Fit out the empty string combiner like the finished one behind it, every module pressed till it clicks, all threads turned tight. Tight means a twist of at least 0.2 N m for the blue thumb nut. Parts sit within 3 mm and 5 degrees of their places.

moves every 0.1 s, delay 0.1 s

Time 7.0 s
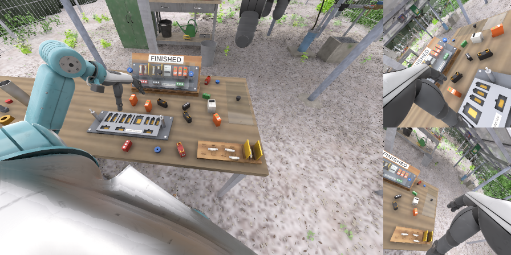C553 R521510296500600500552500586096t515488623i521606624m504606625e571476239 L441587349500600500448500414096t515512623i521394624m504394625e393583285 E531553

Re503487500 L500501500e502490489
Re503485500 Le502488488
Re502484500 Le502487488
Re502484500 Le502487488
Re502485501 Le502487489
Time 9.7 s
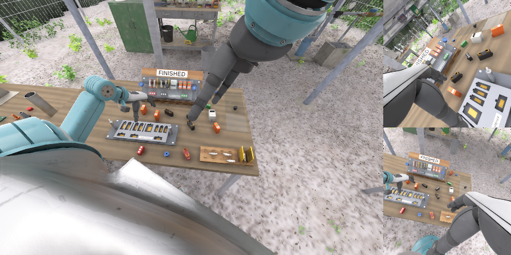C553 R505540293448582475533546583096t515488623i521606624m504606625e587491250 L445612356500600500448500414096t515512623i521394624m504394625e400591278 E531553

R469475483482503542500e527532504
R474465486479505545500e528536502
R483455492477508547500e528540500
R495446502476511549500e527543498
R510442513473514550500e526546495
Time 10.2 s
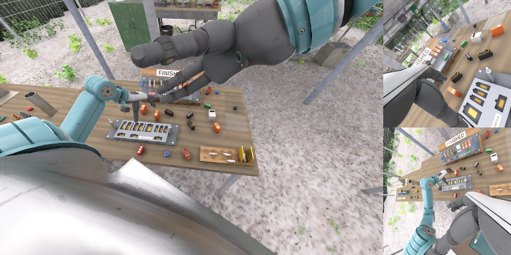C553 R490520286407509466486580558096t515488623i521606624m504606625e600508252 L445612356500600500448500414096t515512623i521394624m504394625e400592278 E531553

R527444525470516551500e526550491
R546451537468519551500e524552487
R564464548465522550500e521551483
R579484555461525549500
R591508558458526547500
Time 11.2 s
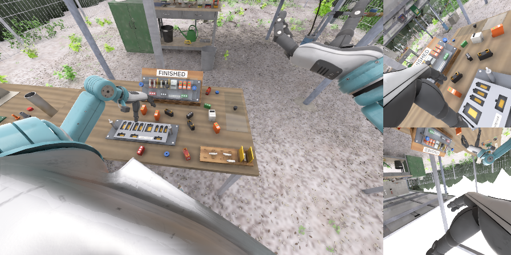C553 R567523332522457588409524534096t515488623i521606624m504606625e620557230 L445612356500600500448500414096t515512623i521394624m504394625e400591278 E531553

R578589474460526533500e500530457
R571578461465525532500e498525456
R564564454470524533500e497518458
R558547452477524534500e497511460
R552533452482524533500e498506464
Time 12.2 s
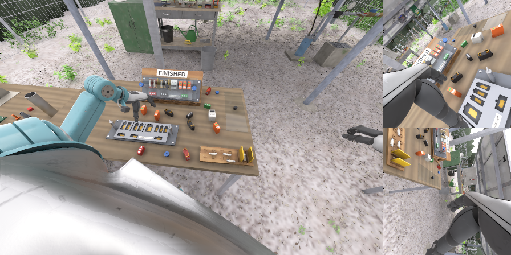C553 R627582287545583532457489590096t515488623i521606624m504606625e619573188 L445612356500600500448500414096t515512623i521394624m504394625e400592278 E531553

R515501459492516520500e498491477
R511498463492514518500e499489480
R508495467493513516500
R505493471494511514500
R503493474495510512500e499490486
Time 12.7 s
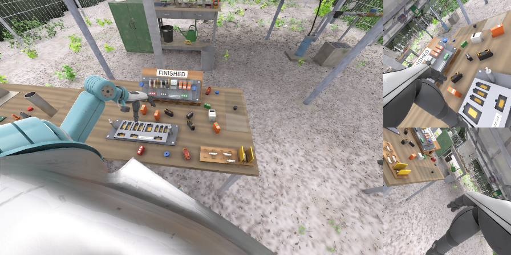C553 R632582266520597510486492599096t515488623i521606624m504606625e618568176 L445612356500600500448500414096t515512623i521394624m504394625e400592278 E531553

R501493478495508510500e499490486
R500493481496507509500e500489491
R500493485497506508500e500491492
R499494488497504506500e500493494
R499495492498503504500e500494496
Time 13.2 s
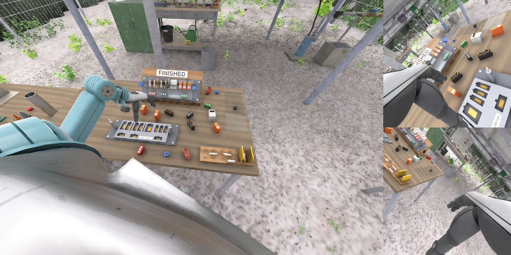C553 R632578255503600502500498600096t515488623i521606624m504606625e617564170 L445612356500600500448500414096t515512623i521394624m504394625e400592278 E531553

R499497494498502503500
R500498497
hold
hold
L500490500
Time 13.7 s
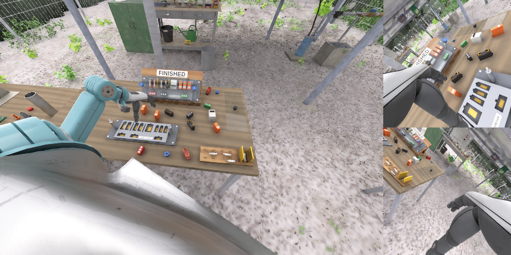C553 R632577253500600500502500600096t515488623i521606624m504606625e617562168 L445612356500600500448500414096t515512623i521394624m504394625e400592278 E531553

L500477500
L500459500
L500448500
L500452500
L500465500
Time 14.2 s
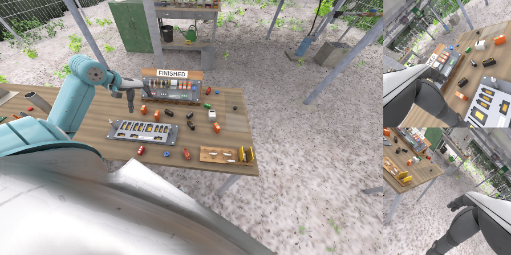C553 R632577253500600500502500600096t515488623i521606624m504606625e617562168 L445594356500600500448500414096t515512623i521394624m504394625e398586286 E531553

L500481500
hold
L500499500
hold
B501500500
B508504497
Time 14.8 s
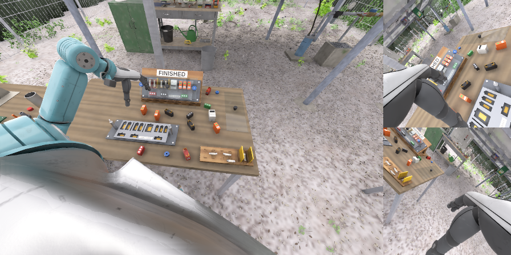C553 R632577253500600500502500600096t515488623i521606624m504606625e617562168 L445587356500600500448500414096t515512623i521394624m504394625e396582291 E531553

B520511493
B533518488
B543523484
B549525482
B549525482
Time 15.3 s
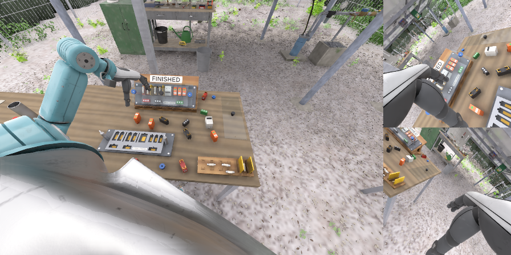C553 R632577253500600500502500600096t515488623i521606624m504606625e617562166 L445587356500600500448500414096t515512623i521394624m504394625e396582287 E531553

B544523484
B534518488
B522511492
hold
hold
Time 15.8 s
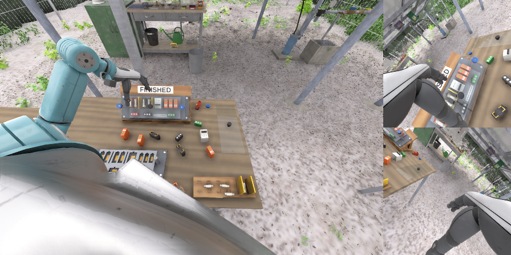C553 R632577253500600499502501600096t515488623i521606624m504606625e617562167 L445587356500600500448500414096t515512623i521394624m504394625e396582290 E531553

hold
hold
hold
hold
hold
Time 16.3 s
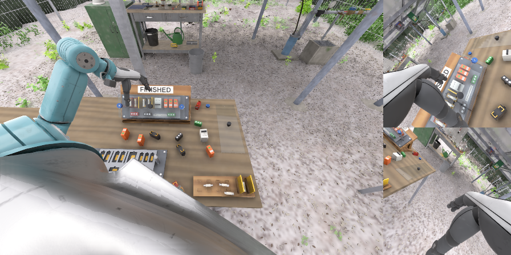C553 R632577253500600500502500600096t515488623i521606624m504606625e617562168 L445587356500600500448500414096t515512623i521394624m504394625e396582291 E531553

hold
hold
L511500508500499500500t500497501i500503501m500503500
L524500515t500492501i500508501m500509500
L538500525501498501500t500488501i500511501m500512500
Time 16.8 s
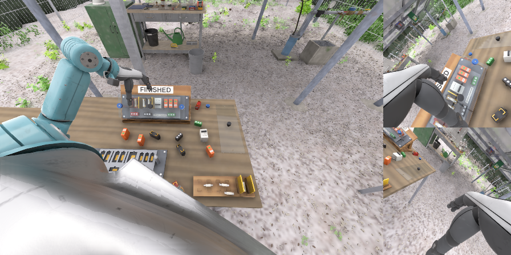C553 R632577253500600500502500600096t515488623i521606624m504606625e617562169 L448587358500600500449500414096t515510624i521396625m504396625e397581293 E531553

L548500532501497501500t500494500i500505500m500510500e517479544
L552500535501496501500t500496500i500504500m500505500e530485547
L553500536501496501500t500494501i500504500e543496544
L553500536501497501500t500478501i500515501m500506500e554503539
L555500535502497501500t500498500i500501500m500501500
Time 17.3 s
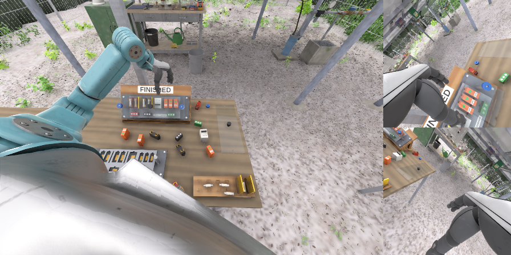C553 R632577253500600500502500600096t515488623i521606624m504606625e617562168 L473587375497600500454499411075t515498625i521408626m504407625e408573314 E531553

L555501535502497501500t500505499m500499500
L554505535502497500500
L551516533501497500500
L546529529501497501500
L537543523502498501500
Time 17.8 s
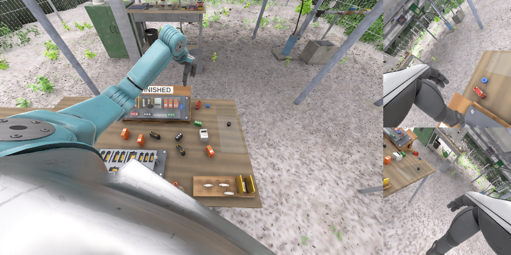C553 R632577253500600500502500600096t515488623i521606624m504606625e617562168 L500592393495600501460499409075t515498624i521408626m504408625e439573328 E531553

L528553518502499500500
L520560512501499500500
L514561507501499500500
L508555503501499500500
L504546501
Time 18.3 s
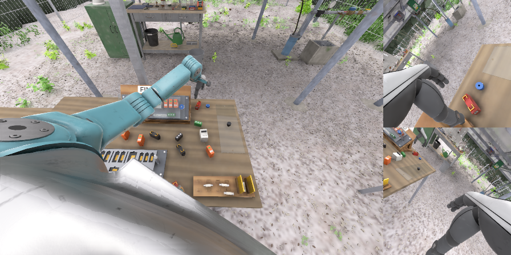C553 R632577253500600500502500600096t515488623i521606624m504606625e617562168 L511620401493600502462500407075t515498624i521408626m504408625e454578326 E531553

L502533500
L501521500
L501511500
hold
hold
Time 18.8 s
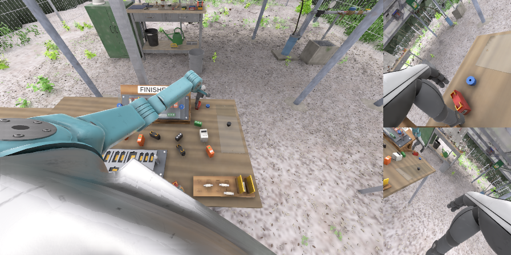C553 R632577253500600500502500600096t515488623i521606624m504606625e617562168 L512633401494600503462500407075t515498624i521408626m504408625e458582323 E531553

hold
L499507499t500495500i500505500m500506500
L499514499500499500500t500489500i500510500m500511500
L499518499t500488500i500511500m500512500
L500516500t500489500i500511500m500512500
L500512500t500499500i500503500m500501500
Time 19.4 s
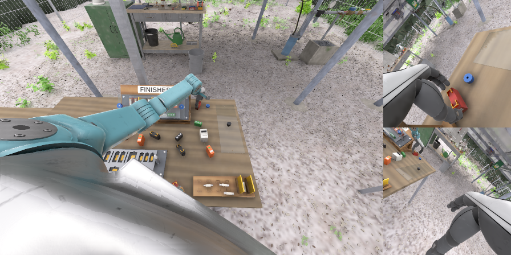C553 R632577253500600500502500600096t515488623i521606624m504606625e617562168 L512637401494600503463500407057t515489625i521417626m504417625e458583322 E531553

L500507500t500492499i500505499m500502499
Lt502477496i500512498m500506498
Lt503466491i499521496m500512497
hold
Lt503465490i499524495m500514497
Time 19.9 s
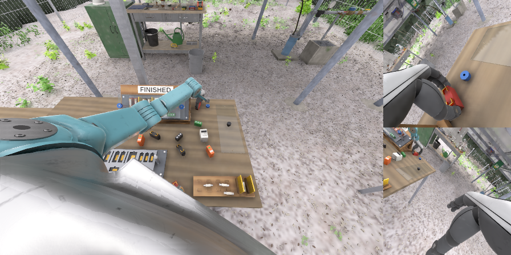C553 R632577253500600500502500600096t515488623i521606624m504606625e617562169 L512640401494600503463500407048t515484624i521421625m504421625e460583322 E531553

L500500500
L500494500
L502487497
L507477487500502500500
L514472474500503500500
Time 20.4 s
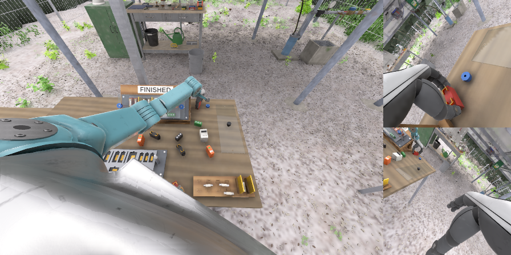C553 R632577253500600500502500600096t515488623i521606624m504606625e617562168 L512638401494600503463500407048t516484624i520422625m504421625e459583322 E531553

L521472461500504500500e488508495
L525475452500505500500
L528478447499506500500
L529481445499507501500
L530483445499507501500
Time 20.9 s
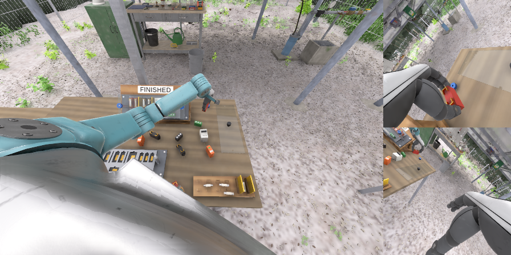C553 R632577253500600500502500600096t515488623i521606624m504606625e617562168 L523624380494600504456501410047t516484624i520422625m504421625e454588318 E531553

L530485445499506500500
L531486444500506500500t501465490m501514497
L530487444500506500500
L530487445499506500500
L530488445499506500500e522498496
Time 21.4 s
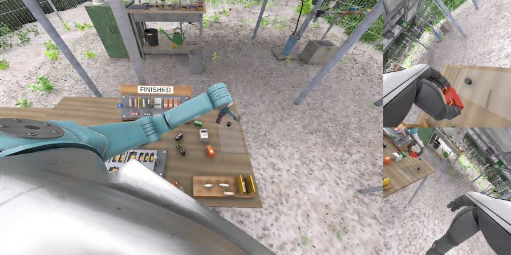C553 R632577253500600500502500600096t515488623i521606624m504606625e617562168 L539616351494600504446501416048t515484624i521422625m504421625e461593313 E531553

L530488445500506500500e523494499
L529489445500507500500e528496493
L530490445499507500500e532499486
L530490445499506500500
L530490444500506500500e535495483
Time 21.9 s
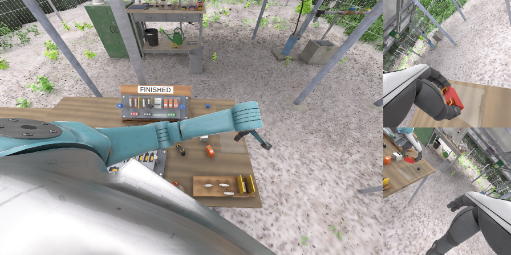C553 R632577253500600500502500600096t515488623i521606624m504606625e617562168 L555610322495600505436500423048t514484624i521422625m504421625e475592308 E531553

L529490446500506500500e534485493
L525491453499506500500e530479501
L520494462499504500500e524479502
L512499476499503500500e515486501
L505503489e506493502
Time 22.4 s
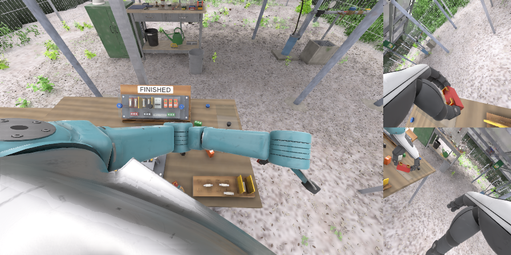C553 R632577253500600500502500600096t515488623i521606624m504606625e617562168 L569606296495600505429500430048t514484624i521422625m504421625e492584304 E531553

Le501497502
L501501500
hold
hold
hold
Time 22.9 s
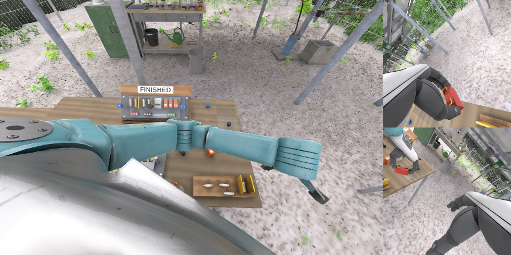C553 R632577253500600500502500600096t515488623i521606624m504606625e617562168 L570607293495600505428500431048t514484624i521422625m504421625e493583305 E531553

Lt504465490 B499504505
B496512513
L498500501 B494522521
B491530530
B489538538
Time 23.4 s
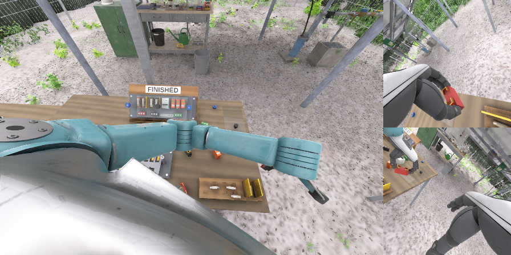C553 R632577253500600500502500600096t515488623i521606624m504606625e618562167 L570607293495600505428500431047t516484624i521422625m504421625e495583305 E531553

B487545546
B485551552
B482555557
B481559561
B480563565
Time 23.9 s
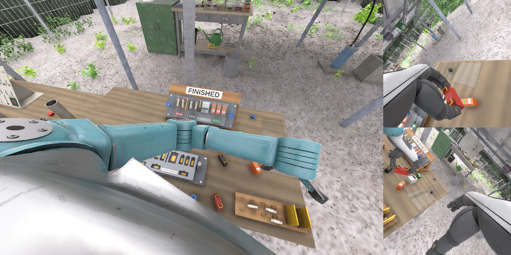C553 R632577253500600500502500600096t515488623i521606624m504606625e619562164 L570607293495600504428499431047t516484624i521422625m504421625e498583304 E531553

B479565567
B478565567
L499499499501500500500 B479565567
B480564566
B480561563
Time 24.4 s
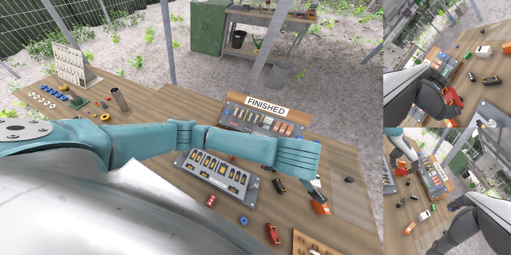C553 R632577253500600500502500600096t515488623i521606624m504606625e619562164 L570607293495600505428500431047t516484624i521422625m504421625e499583304 E531553

B482557558
B484552553
B486546548
B488539541
Lt502465490 B490532533
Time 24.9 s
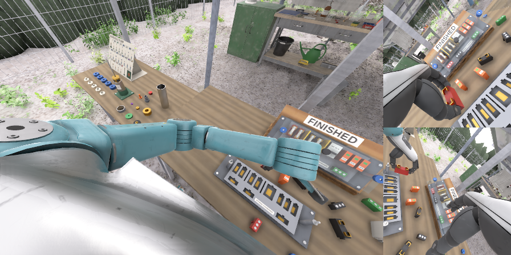C553 R632577253500600499502501600096t515488623i521606624m504606625e619562166 L570607293495600505428500431047t516484624i521422625m504421625e497583304 E531553

B493524525
B496516516
L502501500 B498507507
hold
hold
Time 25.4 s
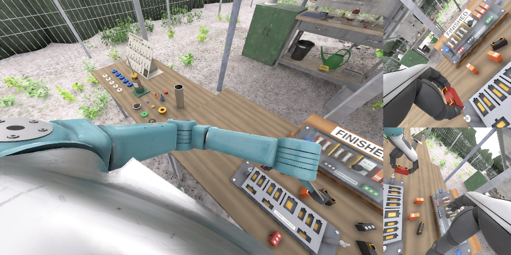C553 R632577253500600500502500600096t515488623i521606624m504606625e617562168 L570607293495600505428500431047t515484624i521422625m504421625e493583305 E531553

hold
hold
L500511498e498500502
L501524495e497499504
L501539495500499500500e496498507
